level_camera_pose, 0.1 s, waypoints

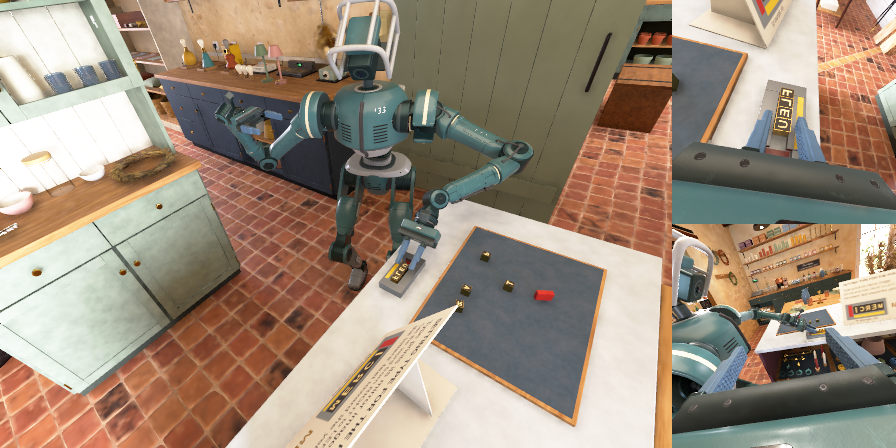R -276 372 1022, 85 7 -52, -52 4 -85, 110. L 133 671 608, -51 59 -63, -77 1 64, 33. Base. Camera 1516, -7 64 77, 99 11 0
R431593505585507448448504415110 L533668402449559437423501564033 B500500500

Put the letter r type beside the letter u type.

L533666402449559437422501563033 B499500500
